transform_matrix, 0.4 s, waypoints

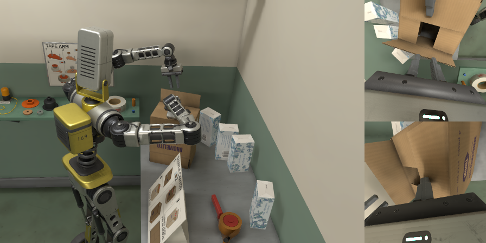R 482 -73 342, 54 41 -74, -59 -44 -68, 0. L 552 27 442, 11 -22 -97, -59 77 -24, 28. Base. Camera -600 -1294 1400, 56 61 -56, 76 -65 7
right matrix: 0.601 -0.587 0.542 0.482 -0.799 -0.443 0.406 -0.073 0.002 -0.677 -0.736 0.342; gripper: 0.000
left matrix: -0.795 -0.595 0.115 0.552 -0.605 0.767 -0.216 0.027 0.040 -0.242 -0.970 0.442; gripper: 0.028
base: 0.000 0.000 0.000

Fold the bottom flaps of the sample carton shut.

right matrix: 0.598 -0.597 0.535 0.481 -0.802 -0.447 0.397 -0.075 0.002 -0.667 -0.745 0.337
left matrix: -0.794 -0.555 0.248 0.561 -0.608 0.725 -0.325 0.054 0.001 -0.408 -0.913 0.415; gripper: 0.000
